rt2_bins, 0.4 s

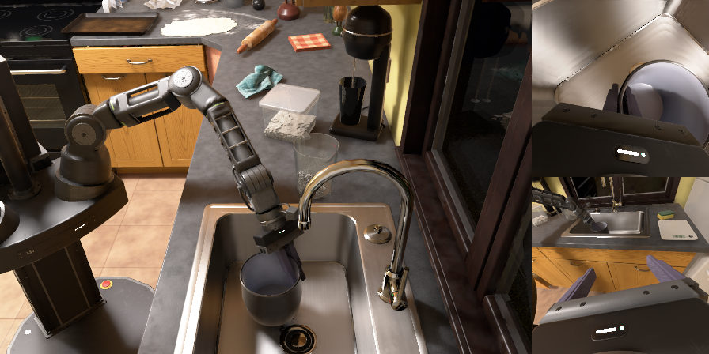R 494 -290 1077, 46 76 -46, 88 -47 10, 110. L 694 376 845, 54 -2 -84, -10 -99 -4, 12. Camera 1251 -193 1758, -60 52 -60, 67 74 -4

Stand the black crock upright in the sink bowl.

0 128 128 128 128 128 128 0 128 128 109 128 128 128 255
